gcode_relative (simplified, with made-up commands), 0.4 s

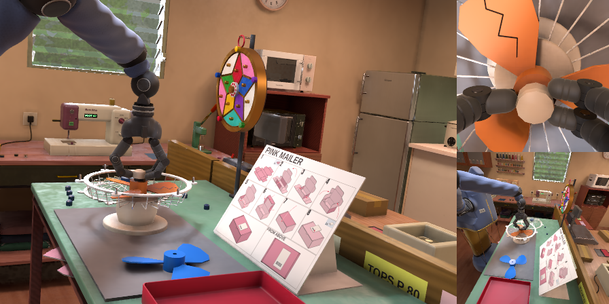R 683 -95 1006, 0 0 -100, 99 15 0, 28, tips 0 -27 159, 15 23 161, -15 25 161. Base. Camera 639 -1498 1333, 20 97 -16, 98 -19 10

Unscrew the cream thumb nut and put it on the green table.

G91 G1 X0.5 Y-0.8 Z-1.3 A0.0 B0.0 C0.0 S10.3
M100 (thumb) 0.0 10.8 -5.6
M100 (index) 0.0 -10.4 -4.6
M100 (middle) 0.0 -12.2 -4.3
